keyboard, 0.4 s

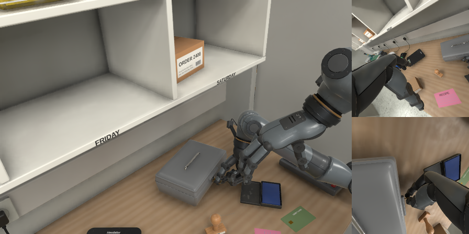R 106 677 700, -79 50 -34, 56 82 -10, 0, tips 13 38 123, 24 50 125, 6 45 63, -14 43 56. L 175 395 444, 0 100 0, 100 0 0, 96, tips 17 13 122, 29 -106 123, 6 -107 125, -18 -107 121. Camera 708, -3 51 86, 100 6 0

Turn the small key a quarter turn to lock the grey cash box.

R> d12 r6 s3 z5 thumb 1 -11 0 index 1 15 1 middle 0 -1 4 ring 0 -2 4
